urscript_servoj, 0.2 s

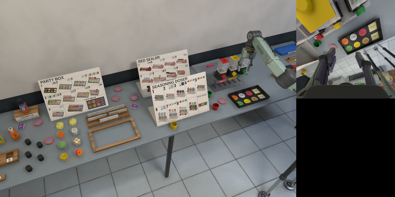R joints -63 118 90 68 -113 -109 23, 722 269 1036, -13 8 -99, -49 -87 -1, 58. Torso joints 609. Base. Camera -262 1400 2107, 64 -25 -72, -36 -93 0
servoj([-1.0944, 2.0662, 1.5680, 1.1882, -1.9662, -1.8961, 0.3961])
rq_move(132)
set_torso([0.609])
set_base([0.000, 0.000, 0.0000])

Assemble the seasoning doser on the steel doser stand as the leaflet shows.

servoj([-1.1057, 2.0573, 1.6106, 1.2127, -1.9038, -1.9105, 0.5622])
set_base([0.000, 0.000, 0.0001])
